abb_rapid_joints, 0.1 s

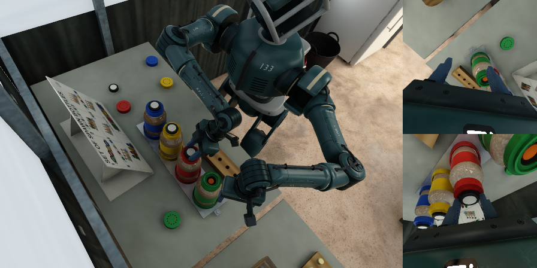R joints 111 -6 -104 83 92 -93 124, 459 55 191, 34 -28 -90, 63 78 0, 43. L joints 99 47 -82 85 95 -106 -110, 508 276 241, 0 0 -100, 52 -86 0, 76. Torso joints 353. Base. Camera 809 298 996, -45 -28 -85, -68 72 12
T_ROB_R: MoveAbsJ [110.9,-5.8,-103.5,82.9,91.7,-92.7,124.4], vmax, fine, tool0;
T_ROB_R: g_MoveTo 42.8;
T_ROB_L: MoveAbsJ [99.2,47.1,-81.6,85.0,95.2,-105.8,-109.8], vmax, fine, tool0;
T_ROB_L: g_MoveTo 76.1;
Set_torso [352.8];
Set_base [0.0,0.0,0.0];

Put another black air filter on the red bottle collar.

T_ROB_R: MoveAbsJ [111.0,-5.7,-103.4,82.8,91.9,-92.8,124.2], vmax, fine, tool0;
T_ROB_R: g_MoveTo 39.5;
Set_base [0.1,0.1,0.0];
